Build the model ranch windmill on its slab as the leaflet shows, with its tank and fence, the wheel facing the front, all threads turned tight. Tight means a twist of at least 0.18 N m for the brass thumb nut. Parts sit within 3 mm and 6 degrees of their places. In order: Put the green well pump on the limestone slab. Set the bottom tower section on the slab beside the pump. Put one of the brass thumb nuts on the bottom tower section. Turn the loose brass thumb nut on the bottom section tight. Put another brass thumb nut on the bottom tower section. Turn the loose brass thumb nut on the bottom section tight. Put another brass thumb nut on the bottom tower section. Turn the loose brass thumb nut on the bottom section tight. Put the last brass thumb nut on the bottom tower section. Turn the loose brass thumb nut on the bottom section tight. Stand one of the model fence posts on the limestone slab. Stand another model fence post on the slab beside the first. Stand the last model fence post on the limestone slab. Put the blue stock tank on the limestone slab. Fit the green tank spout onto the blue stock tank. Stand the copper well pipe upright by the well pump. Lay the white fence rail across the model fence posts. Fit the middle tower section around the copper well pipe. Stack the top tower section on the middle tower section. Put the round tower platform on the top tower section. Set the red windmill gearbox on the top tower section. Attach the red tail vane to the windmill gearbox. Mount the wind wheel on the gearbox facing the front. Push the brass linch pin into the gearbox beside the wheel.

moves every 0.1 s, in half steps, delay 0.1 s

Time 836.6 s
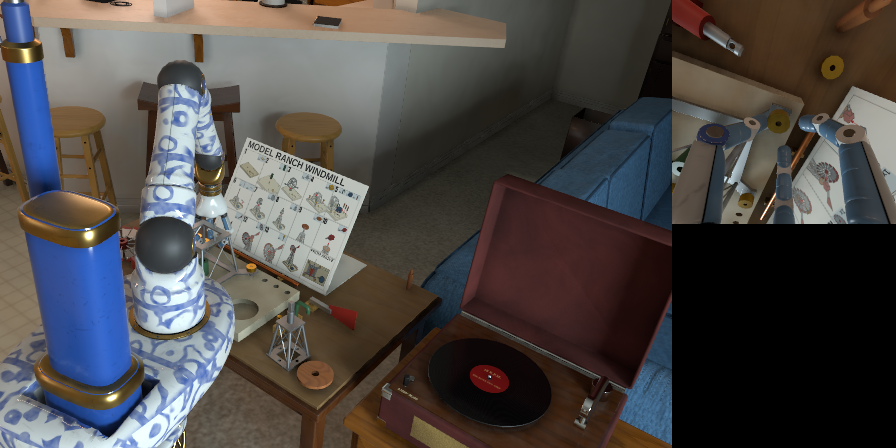C531 R439738620500600501572500569041t500470648i524514647m476514646e432614569

R472500534
R483500548t500505498
R474500526t500508498
R456500490t500509497
R469498465t500504499
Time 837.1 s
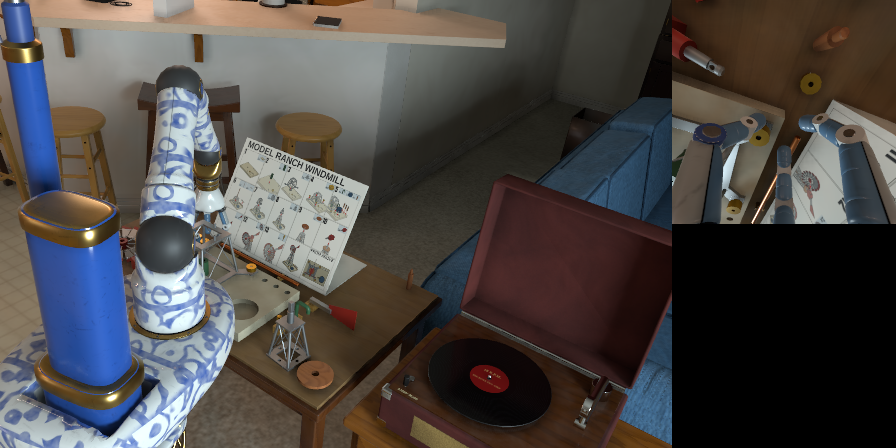C531 R431739626500600501572500569039t500472646i524514647m476514646e428617570

R495498458t500499500
R489500462t500498501
R471500473m499495500
R499500491m502493499
R543500509m506490498
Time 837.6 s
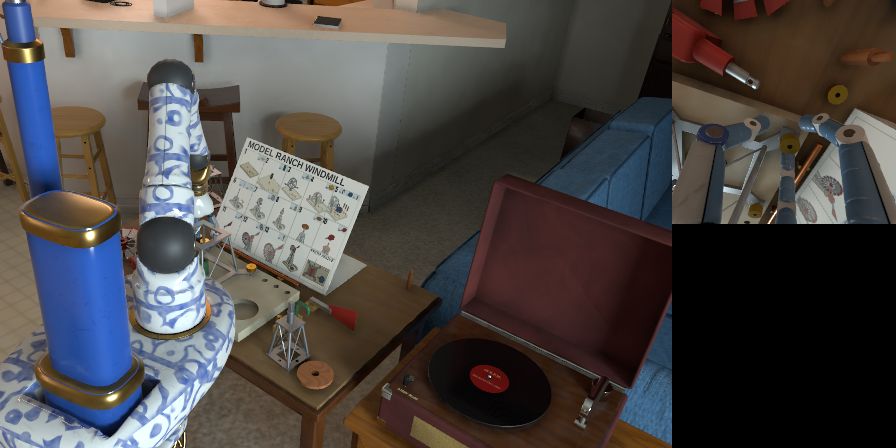C531 R427738618500600501572499569045t500473646i524514647m470522648e426613567

R571500515m507492497
R566500511m502497499
R521500511m500501500
R477500516
R472500534
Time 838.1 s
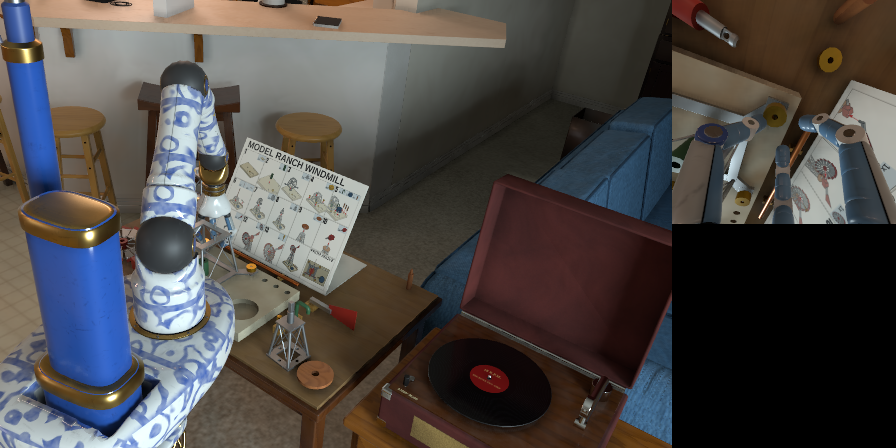C531 R437738621500600500572500569041t500469647i524514647m477513646e431614569

R482500547t500505499
R474500526t500508498
R457500491t500509498
R467498466t500504499
R493498458t500499500
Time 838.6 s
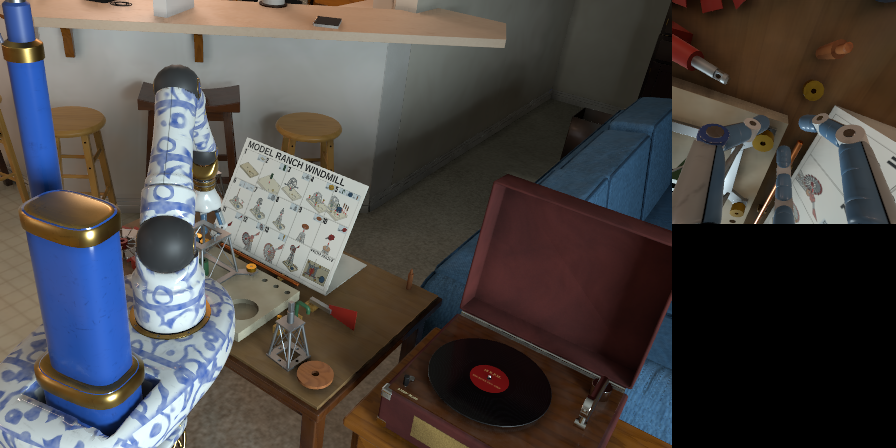C531 R428739625500600501572499569039t500474646i524514647m476515646e427615569

R489500462
R473500472m498493500
R501502490m502493499
R545502508m506490498
R571500515m507493498
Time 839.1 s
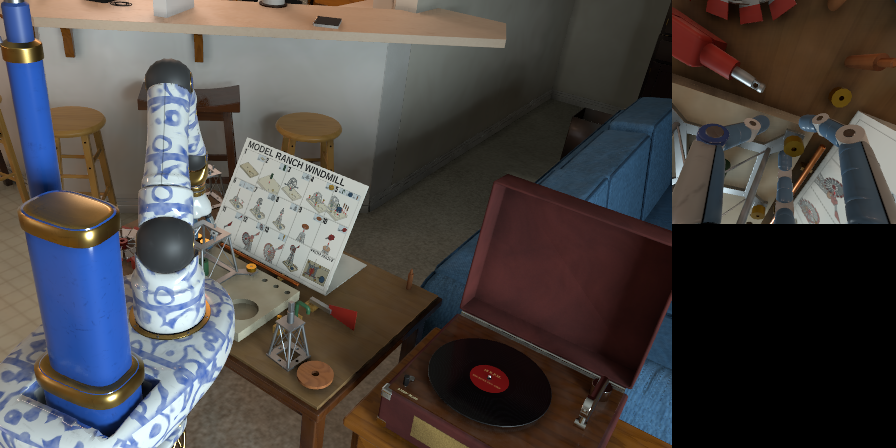C531 R429739619500600501572499569042t500472646i524514647m473516647e428613568

R564500512m502498499
R518500510m500501500
R477500516
R472500534
R483500548t500505499
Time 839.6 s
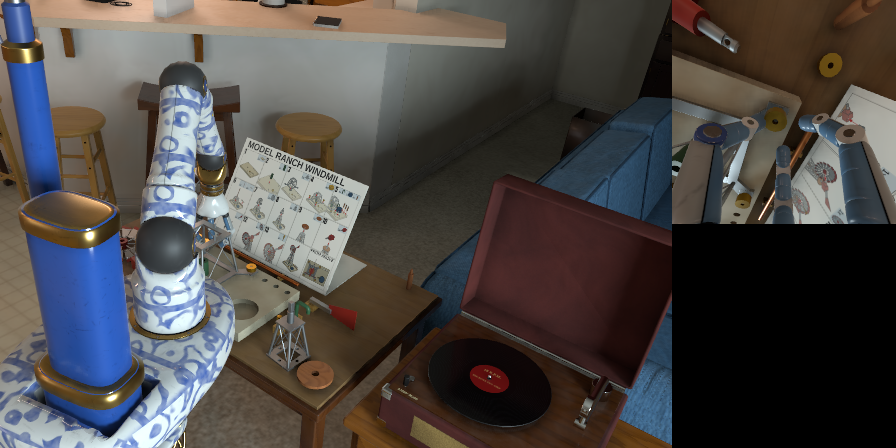C531 R435739622500600501572500569042t500468647i524514647m476513646e431616570

R474500526t500507499
R456498490t500509498
R469498465t500504499m500501500
R495500458t500499500
R489500462
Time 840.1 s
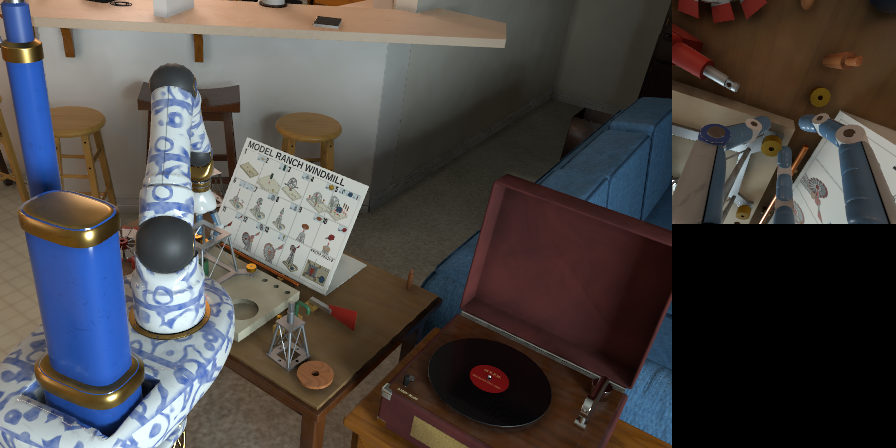C531 R429739623500600501572499569039t500474646i524514647m477519646e427615569

R472500470m500495500
R501500490
R543500509m507490498
R571500515m506492498
R564500512m502497499
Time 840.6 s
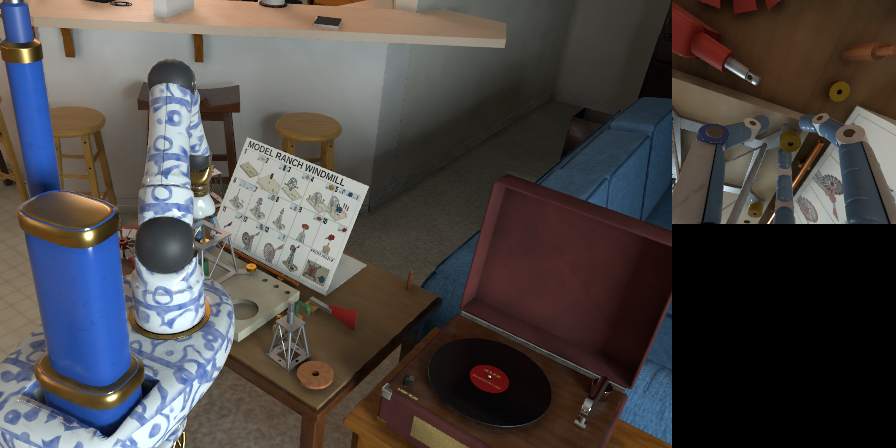C531 R432739619500600501572499569040t500472647i524514647m476514647e430614568

R521500511m500501500
R477500516
R472500534t500503499
R488500550t500505499
R502500537t500508498
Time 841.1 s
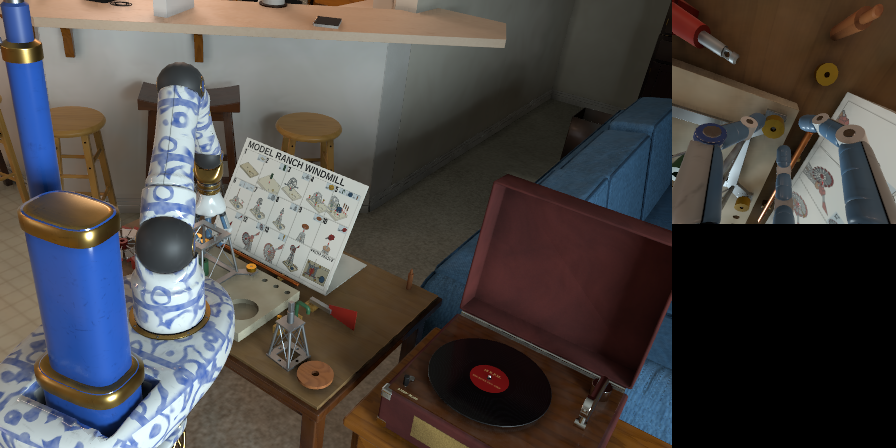C531 R434739625500600500572500569044t500466648i524514647m477513646e430617571

Rt500510498
Rt500509498
R502500499t500507498
hold
R499500498
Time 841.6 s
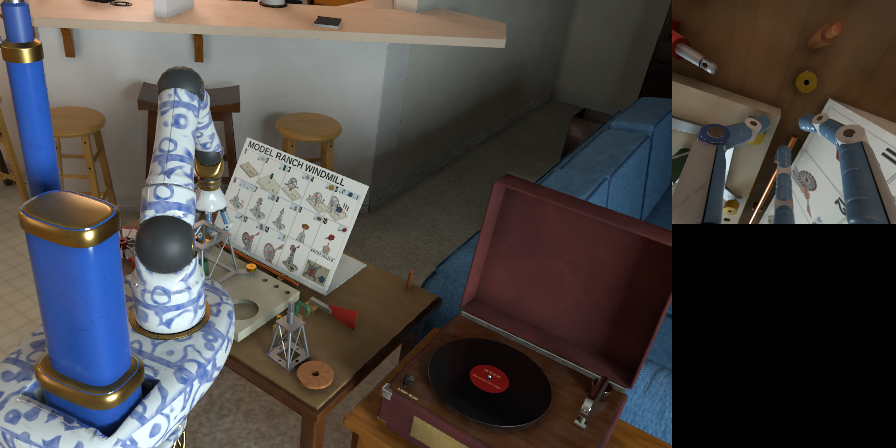C531 R434739628500600501572499569038t500474646i524514647m477513646e430618572

R477500489t500502499
R455500476t500501499
R466498464t500498501
R495498458t500496501
R490500461t500496501m498497500
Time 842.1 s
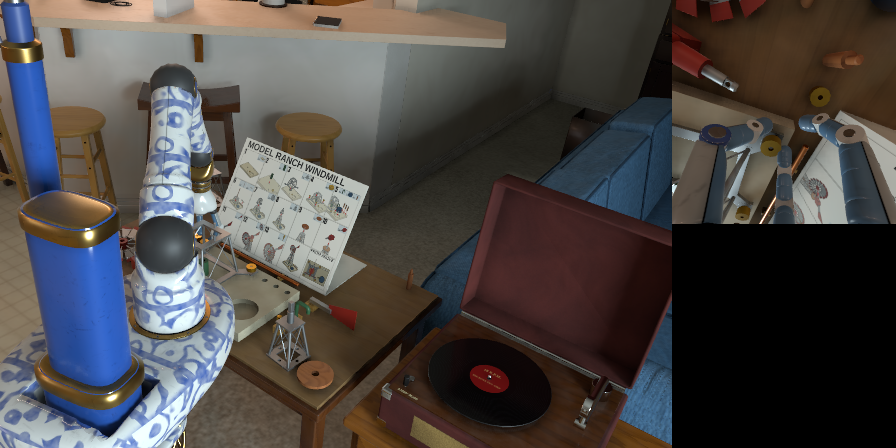C531 R429739623500600502572499569038t500476646i524514647m478519646e427615569

R470500471m499496500
R495500489m501494500
R540500508m506490498
R569500516m506491498
R567500513m503496499
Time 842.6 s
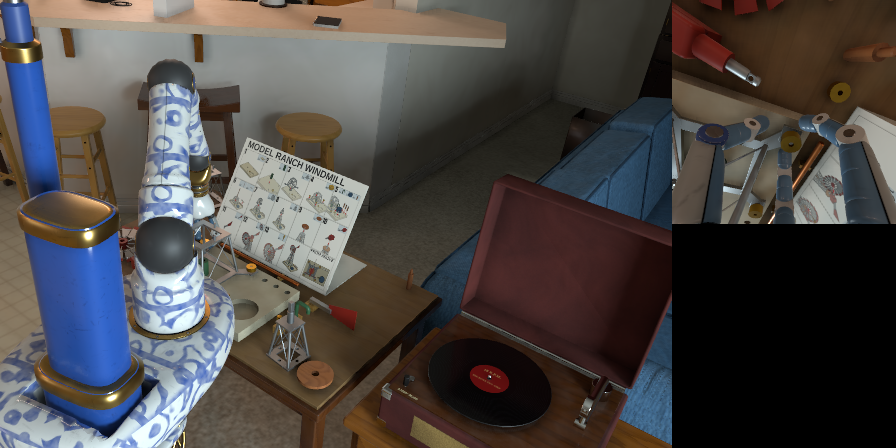C531 R432739620500600501572499569040t500472646i524514647m475514647e430614568

R525500510m501501500
R481500514t500502500
R472500531m499502500
R483500548t500505499
R473500529t500508498
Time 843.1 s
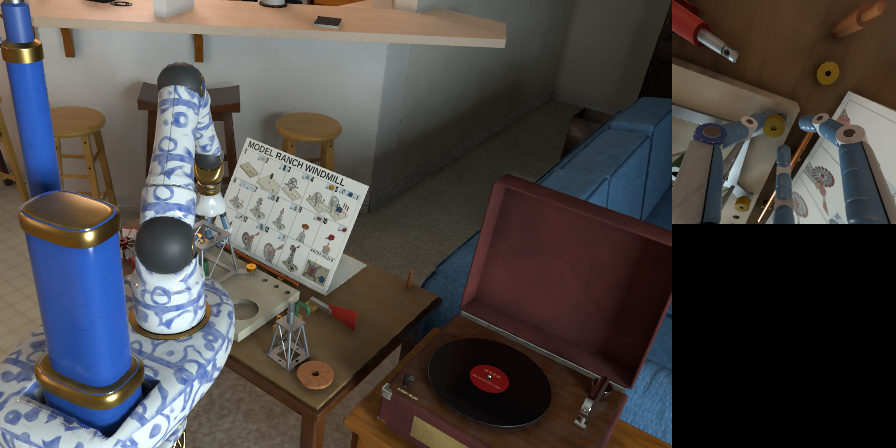C531 R434739624500600500572500569044t500466648i524514647m476513646e430617571

R456500494t500510497
R466498467t500505499
R494498457t500499500
R490500461m499497500
R470500471m500495500
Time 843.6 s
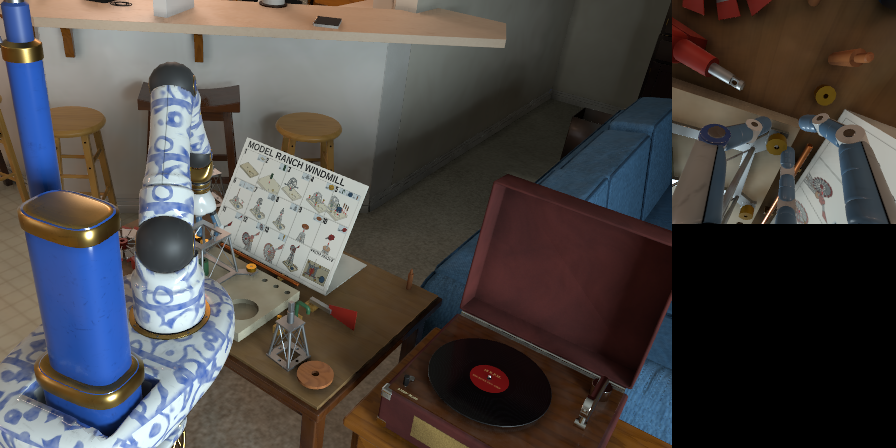C531 R429739621500600501572499569041t500474646i524514647m476520647e427614568

R496500490m502493499
R542502507m507490498
R568500514m507491498
R567500513m503497499
R523500511m500501500
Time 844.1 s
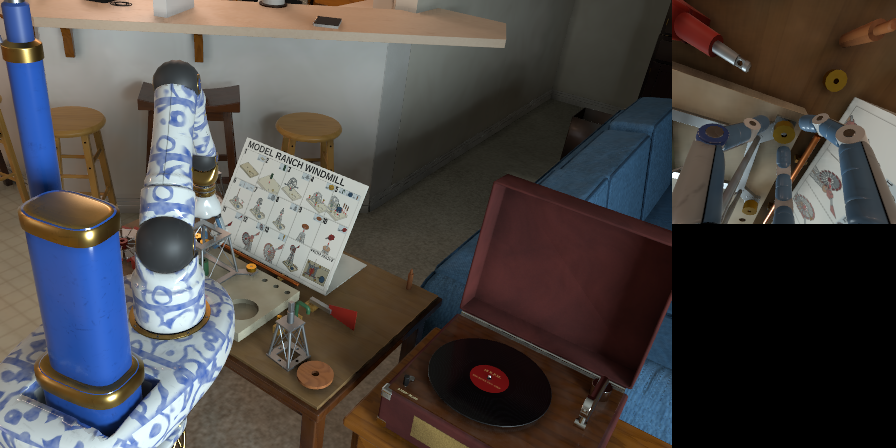C531 R436739620500600501572499569040t500471646i524514647m476512646e432614569

R481500514t500502500
R471500532t500503500
R481498549
R475500527t500507498
R456500494t500509497
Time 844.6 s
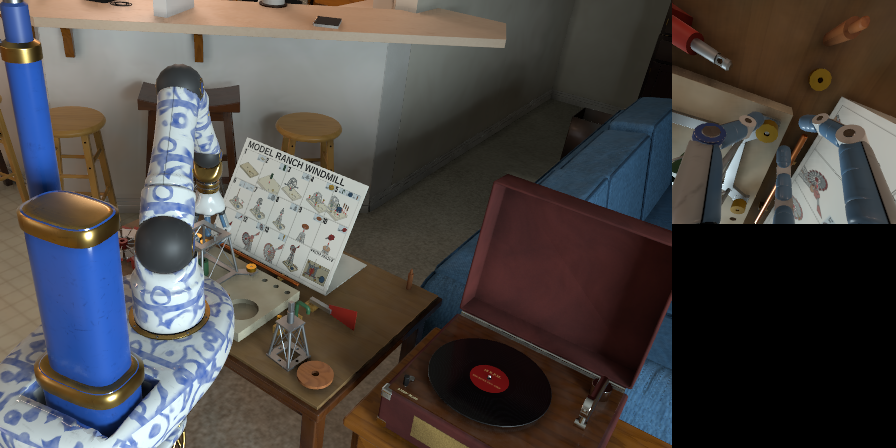C531 R433739627500600501572500569043t500467648i524514647m476513646e429617571

R467498469
R494498459t500500501
R490500461t500498501
R471500468m499496500
R495500489m502493499
